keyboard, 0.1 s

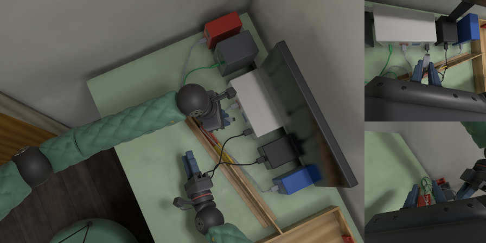R 39 1209 77, -30 19 93, 25 -93 27, 34. L 154 1161 190, 53 84 -11, 12 -20 -97, 15. Base. Camera 2133, 2 99 16, 100 -2 0

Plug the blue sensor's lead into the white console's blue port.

L> d6 f20 i2 q3 x15
